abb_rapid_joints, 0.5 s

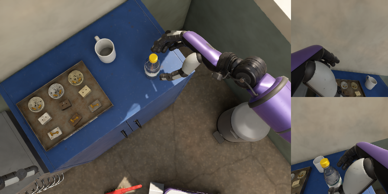R joints 87 -6 -76 47 -82 40 -145, 905 348 1034, -30 71 -64, 92 39 -1, 88, tips 27 25 218, 37 139 219, 7 141 219, -22 142 213, -49 145 191. L joints -13 52 76 130 73 -89 71, 504 764 1219, 66 -45 -60, -58 -82 -3, 168, tips 26 18 216, 37 -182 218, 7 -183 219, -22 -184 213, -49 -181 180. Torso joints 403. Camera 573 361 2060, 18 2 -98, 16 -99 0
T_ROB_R: MoveAbsJ [86.6,-5.5,-75.9,47.0,-82.0,40.0,-144.7], vmax, fine, tool0;
T_ROB_R: g_MoveTo 88.5;
T_ROB_R: Set_thumb [26.7,25.3,217.6];
T_ROB_R: Set_index [36.6,139.2,219.3];
T_ROB_R: Set_middle [7.2,140.7,218.9];
T_ROB_R: Set_ring [-21.7,141.7,212.8];
T_ROB_R: Set_little [-48.5,144.6,191.2];
T_ROB_L: MoveAbsJ [-13.1,52.3,75.7,129.9,73.4,-89.4,71.4], vmax, fine, tool0;
T_ROB_L: g_MoveTo 168.0;
T_ROB_L: Set_thumb [26.3,18.5,216.2];
T_ROB_L: Set_index [36.9,-182.3,218.3];
T_ROB_L: Set_middle [7.0,-182.9,219.3];
T_ROB_L: Set_ring [-21.9,-184.0,212.8];
T_ROB_L: Set_little [-49.1,-180.8,180.0];
Set_torso [403.3];

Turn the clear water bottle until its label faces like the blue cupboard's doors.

T_ROB_R: MoveAbsJ [87.9,-7.4,-82.7,46.2,-78.3,35.0,-142.9], vmax, fine, tool0;
T_ROB_R: g_MoveTo 90.4;
T_ROB_R: Set_thumb [26.0,23.7,217.4];
T_ROB_R: Set_index [36.6,140.5,219.5];
T_ROB_R: Set_middle [7.2,140.7,218.8];
T_ROB_R: Set_ring [-21.8,141.8,212.8];
T_ROB_R: Set_little [-48.5,144.5,191.3];
T_ROB_L: MoveAbsJ [-13.1,52.2,75.7,129.8,73.5,-89.4,71.2], vmax, fine, tool0;
